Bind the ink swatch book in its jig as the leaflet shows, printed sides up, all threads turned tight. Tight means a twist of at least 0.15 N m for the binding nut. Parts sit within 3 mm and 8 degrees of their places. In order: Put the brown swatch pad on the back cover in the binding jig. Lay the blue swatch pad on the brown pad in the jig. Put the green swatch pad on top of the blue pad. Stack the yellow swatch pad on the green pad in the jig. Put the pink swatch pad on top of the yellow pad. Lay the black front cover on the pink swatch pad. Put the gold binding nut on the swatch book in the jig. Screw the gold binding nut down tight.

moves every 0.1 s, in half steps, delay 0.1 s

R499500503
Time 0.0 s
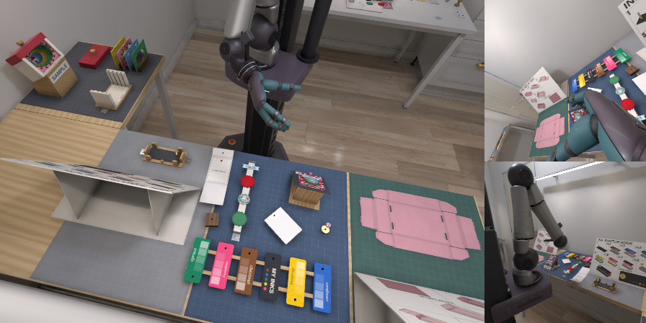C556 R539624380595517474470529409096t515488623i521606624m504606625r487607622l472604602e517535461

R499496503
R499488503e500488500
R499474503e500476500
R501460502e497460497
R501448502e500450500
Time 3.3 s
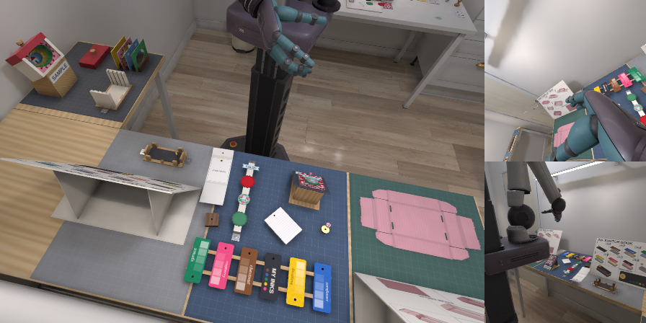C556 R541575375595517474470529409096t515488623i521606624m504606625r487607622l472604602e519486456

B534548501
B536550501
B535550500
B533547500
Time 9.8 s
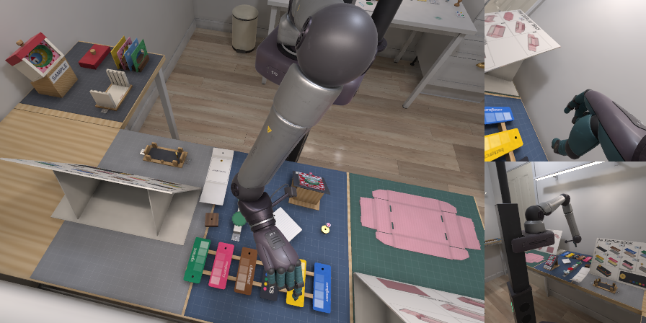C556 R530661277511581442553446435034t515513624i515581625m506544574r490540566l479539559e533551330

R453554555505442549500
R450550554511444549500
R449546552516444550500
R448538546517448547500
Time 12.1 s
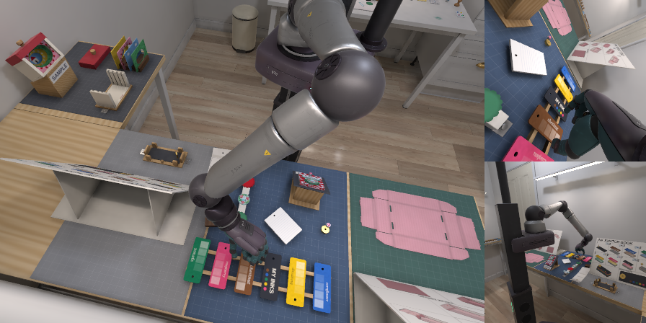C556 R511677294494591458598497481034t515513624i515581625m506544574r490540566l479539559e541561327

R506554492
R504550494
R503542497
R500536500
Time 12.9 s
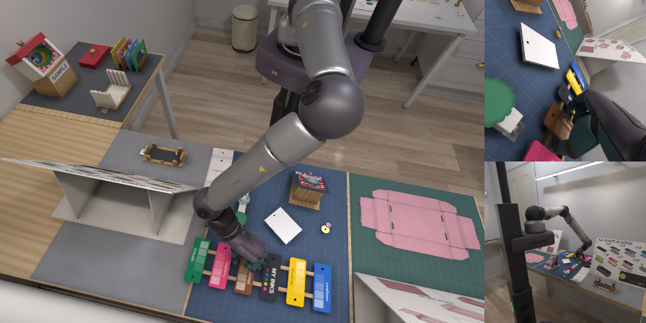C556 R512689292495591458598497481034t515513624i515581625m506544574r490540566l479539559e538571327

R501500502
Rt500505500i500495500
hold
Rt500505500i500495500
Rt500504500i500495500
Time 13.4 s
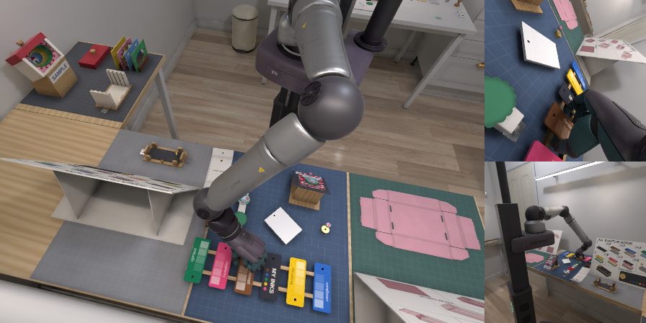C556 R512689292494591458598497481029t515517624i515577625m506544574r490540566l479539559e538571327

Rt500499500i500499500
Rt500504499i501495499m500500499
Rt500508499i501491499m500500497r500500498l500500498
Rt500510499r500500497l501500497
Ri501491499m500500497
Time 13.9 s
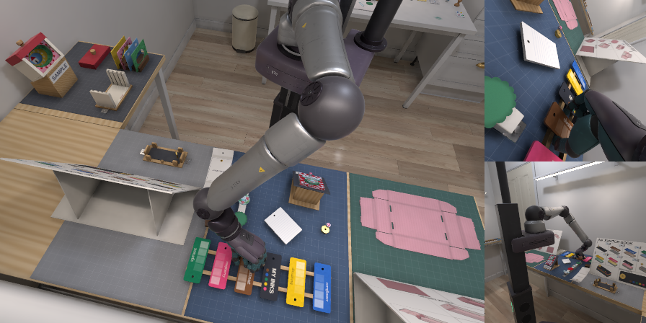C556 R512689292494591458598497481027t515518624i515574625m506544572r490540565l479539558e538571327

Rt501510499i501490499m500500497r500500497l501501497
Ri501490498m500500497r500500497
Rm500500497l500500498
Rm500500497r500500497l500500498
hold
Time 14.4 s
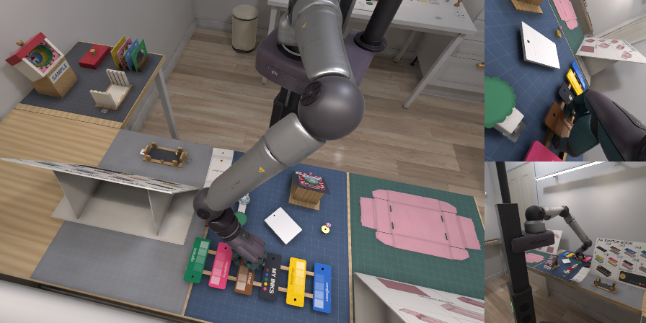C556 R512689292494591458598497481026t515518624i515574625m506544567r491540560l479540554e538571327

Rm500500497r500501497l500501498
R499490503
R499476504m500500497l500501498
R495462518497500503500m500501498r499501499
R489452544492500509500
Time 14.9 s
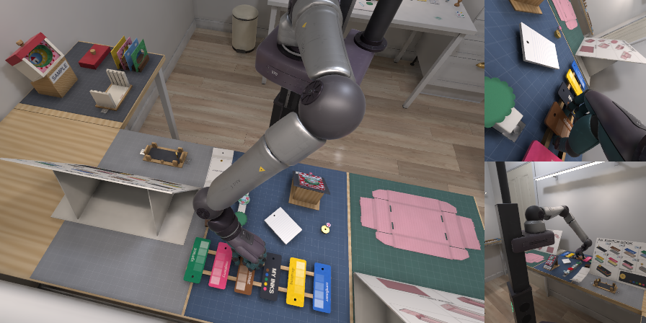C556 R512688292494591458598497481026t515518624i515574625m506544564r491540557l479541552e538570327

R478454576490502516500
R471460606487506519500r500502499l500501499e508462504
R466468629490514516500e495472504
R468474643494526508500e474480504
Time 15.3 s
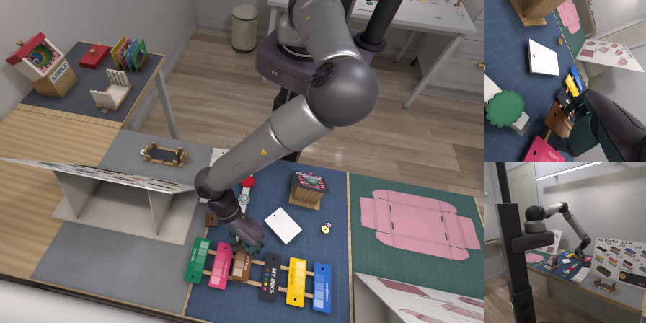C556 R509680304486587453598504479027t515518624i515574625m506545563r490542556l478541551e540562327

R469474646497538499500e454488506
R474476647499548492500e438496509
R476476642500556487500e428498511
R474476636500560485500e414506515
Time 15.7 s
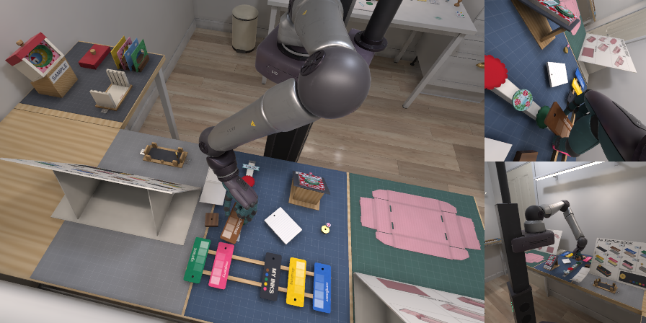C556 R503676328477586455591503459027t515518624i515574625m506545563r490543556l478542550e531560328

R468478630498564488500
R458480625497566490500
R443482617496568493500
R428484609496568495500
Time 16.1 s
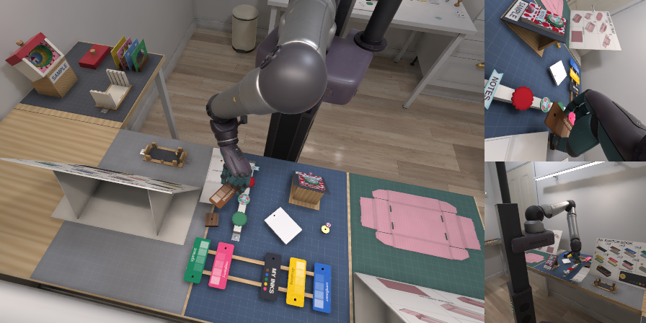C556 R498673349468588465570497429027t515518624i515574625m506545563r490543556l478542550e514562333

R412486600497566497500
R397488590502564499500e408504553
R383492582504560501500e423494548
R374494572504558501500e433484547
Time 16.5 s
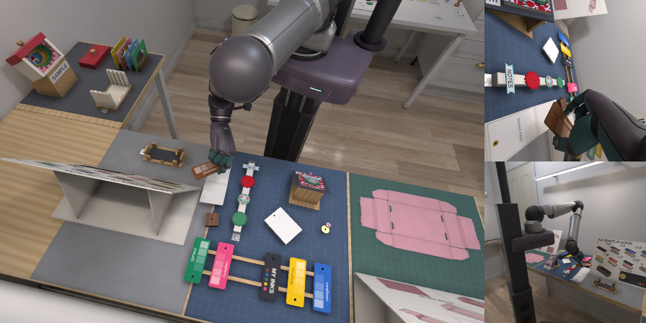C556 R485671364460588476543495410027t515518624i515574625m506545563r490543556l478542550e501564339

R366496566504556501500e443482544
R361498559504554501500e449478544
R362500553505552503500e457478541
R370504546503550501500e462484538
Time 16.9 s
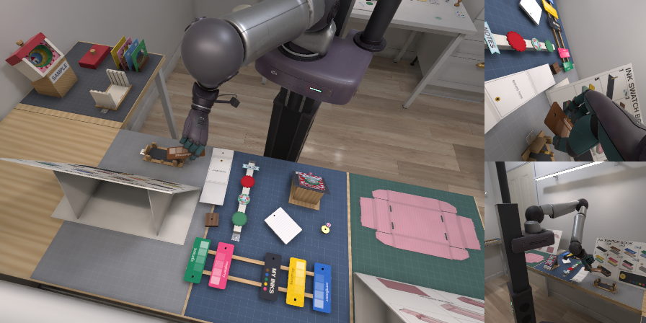C556 R460670377454589494509498400027t515518624i515574625m506545563r490543556l478542550e488560348

R392506537501542502500
R422510525499534503500
R452508515497524503500
hold
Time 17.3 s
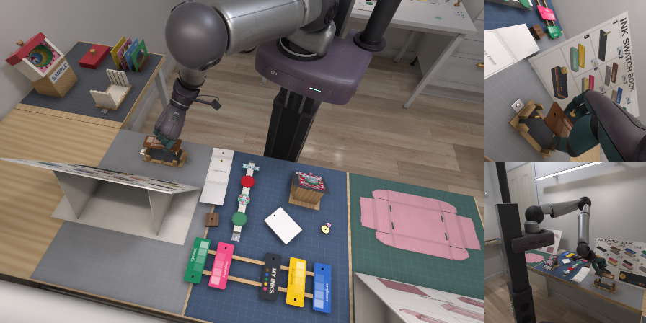C556 R444671383454589505487498401027t515518624i515574625m506545563r490543556l478542550e484559352

R493502504
hold
hold
hold
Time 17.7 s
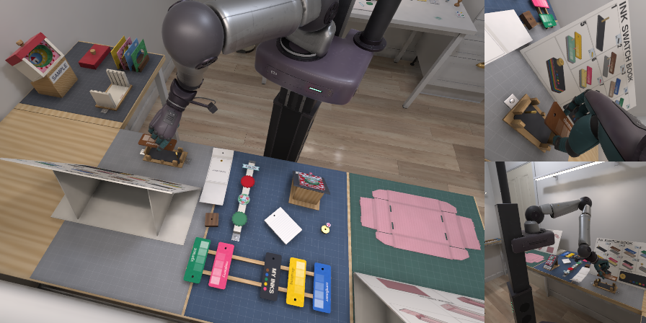C556 R441672383453588506481497402027t515518624i515574625m506545563r490543556l478542550e483560353

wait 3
R502498499t502510499i500491499
hold
hold
R508516499499500498500
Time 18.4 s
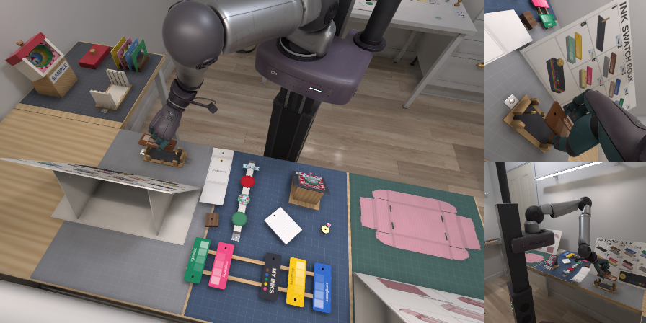C556 R441672383453588506481497402026t517518625i514575625m506545563r490543556l478542550e483560353

R515530500501500496500
R516538499
R514534498t499510498
R508528499499498498500
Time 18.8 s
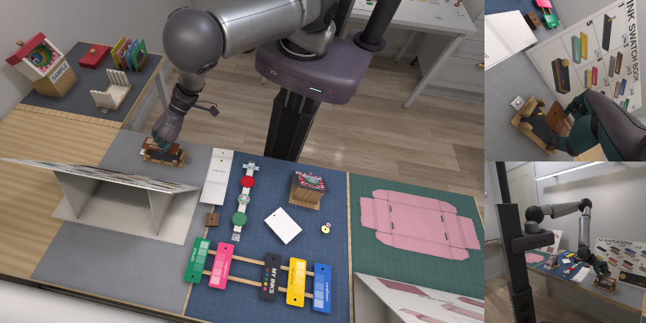C556 R443677383455589507481498402026t517518625i514575626m506545563r490543556l478542550e483564353

R504522501
R503516501
R503512501
R501510502
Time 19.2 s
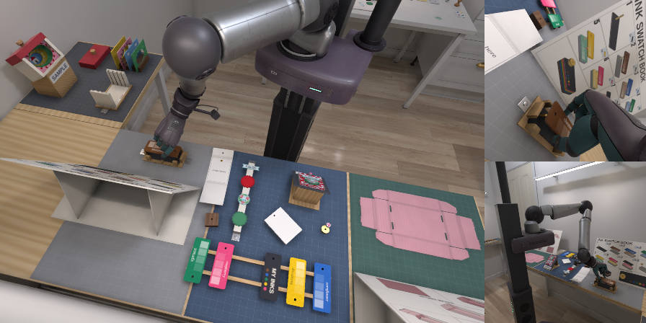C556 R444681383455589506482498402026t516519624i514575626m506545563r490543556l478542550e482566354

R501510502
R501508502
R503508501
hold
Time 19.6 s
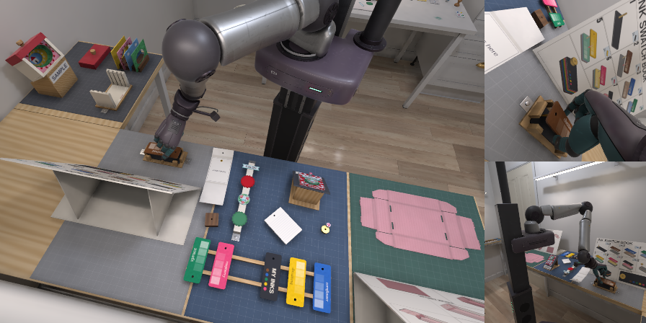C556 R444682383455589506482498402026t516519624i514575626m506545563r490543556l478542550e481568354

hold
hold
hold
R499498503
R499500504501500502500
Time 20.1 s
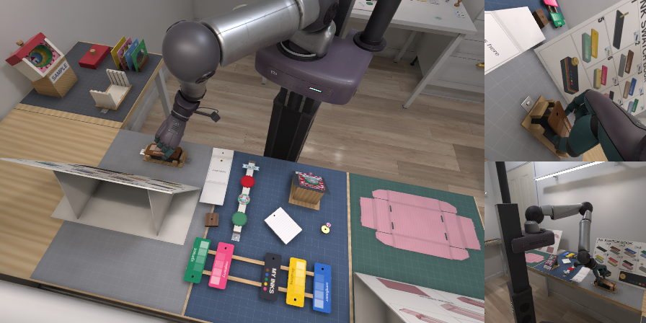C556 R444683383455589506482498402026t516519624i514575626m506545563r490543556l478542550e481568354

R499500503
Rt499509498i502490498
R501500497
hold
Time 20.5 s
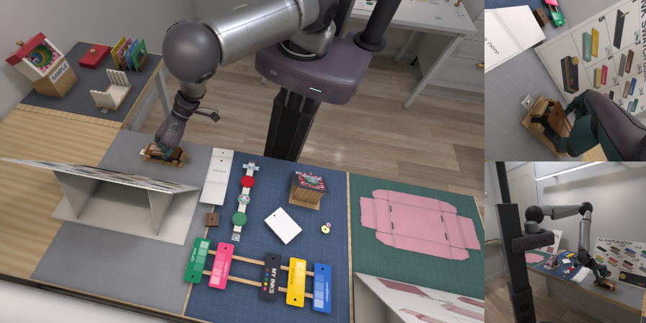C556 R443683383455589506482498402026t515518624i515574625m506545563r490543556l478542550e481568354

R504500499
R505498503
R504498505
R502498506
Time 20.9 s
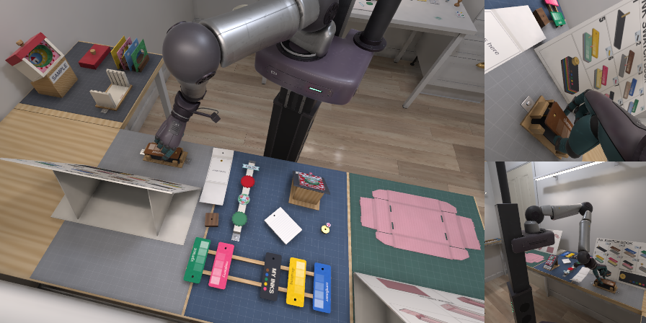C556 R444683382455589506482498402027t514518624i515574625m506545563r490543556l478542550e481568354

R499500504
R499500503
Rt502510499
R500498500
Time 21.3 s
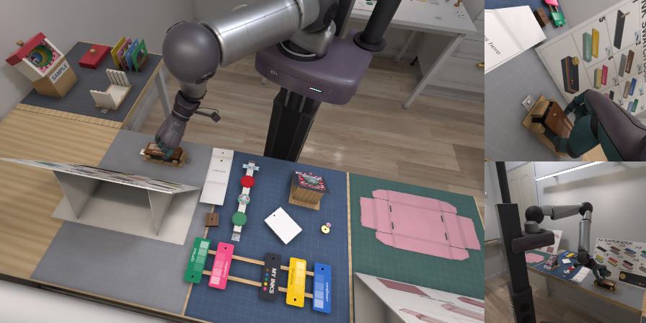C556 R444683383455589506482498402027t514518624i515574625m506545563r490543556l478542550e481569354

hold
R502498499
hold
hold
R501504502
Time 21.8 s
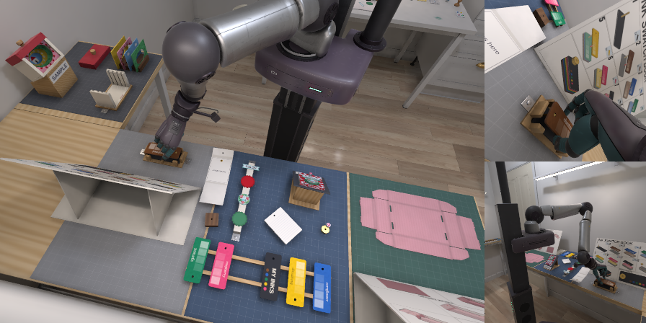C556 R444683383455589506482498402027t516518624i515574625m506545563r490543556l478542550e481568354

R501508502
R501514502
R501520502
R503522501
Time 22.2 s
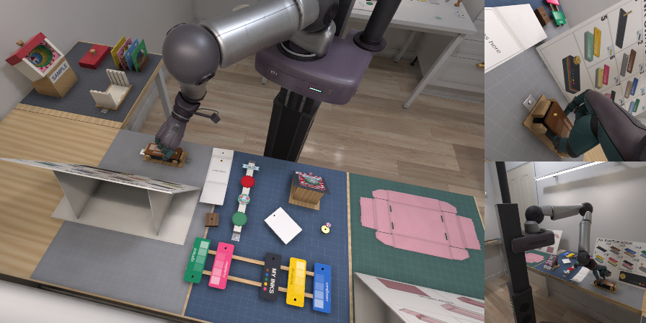C556 R443685383455589506482498402027t516518624i515574625m506545563r490543556l478542550e481570354

R503524501
R503520501
R501518502t500508499i500493499
Rt500503500i500498500
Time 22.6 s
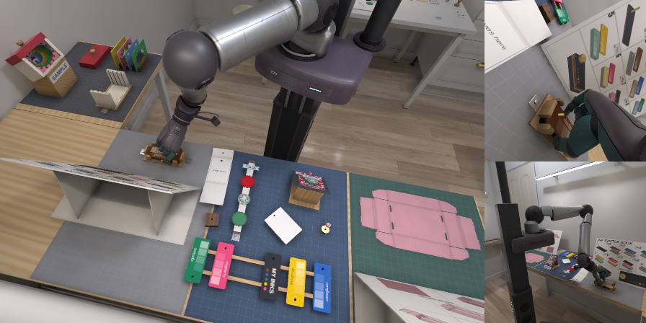C556 R444689383455589506482498402027t516518624i515574625m506545563r490543556l478542550e480573355

Rt500499500i500501500
Rt501496500i501503500
Rt501495500i501504500
R501502502t501495500i500503500
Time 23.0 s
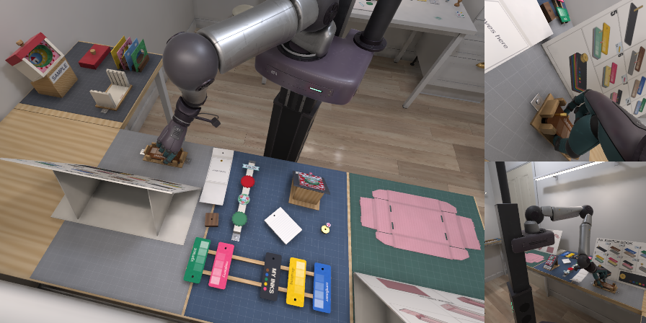C556 R443689383455589506482498402030t515516624i516577625m506545563r490543556l478542550e480574355

hold
Rt502495500
hold
Rt502495501
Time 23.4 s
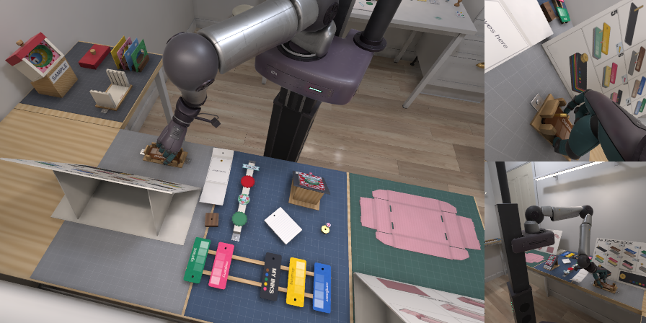C556 R443689383455589507482498402034t516512624i515579625m506545563r490543556l478542550e480574355

Rt500499501i500501500m500499503r500499502l500499502
Rt500501500
hold
Rt500502500r500500501
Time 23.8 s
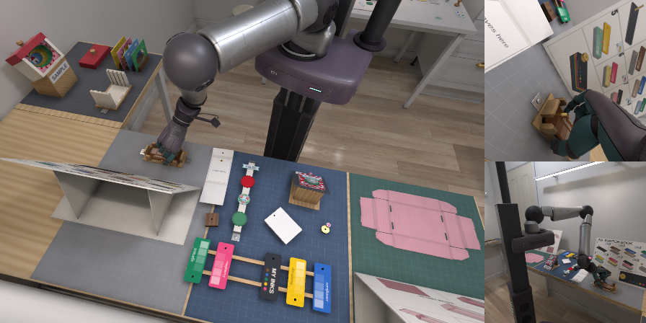C556 R443690383455589506482498402034t516512624i515580625m506544566r490542559l478541552e480574355

Rr500500501
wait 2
R503486501
R502470499
R502450499m500500502r500500501l501500501e511462490
R508440498498498501500t499500500i500501500m500500505r500500502l500500502e515454487
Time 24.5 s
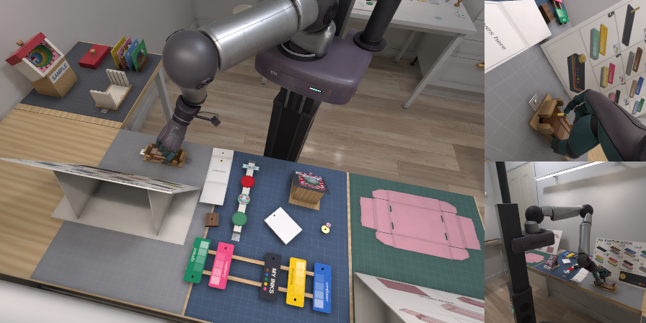C556 R443686383455589506482498402034t516513625i515580625m506544566r490542559l478541553e481571354

R525442486496486501500m500500506l501497503
R547452468494474502500m500500505r500500502l501497503
R572464450493460504500m500500504r500500502l501498503
R594472434489452506500
